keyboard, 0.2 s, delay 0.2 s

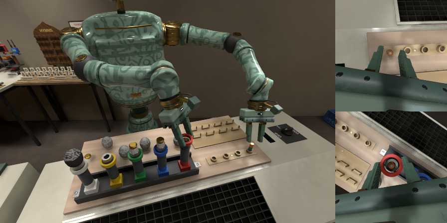R 46 358 355, 31 93 -20, -53 0 -85, 45. L 331 448 425, -1 91 -42, -100 0 3, 34. Base. Camera 523, -2 58 82, 100 4 0

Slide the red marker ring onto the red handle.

R> f5 s1 x10
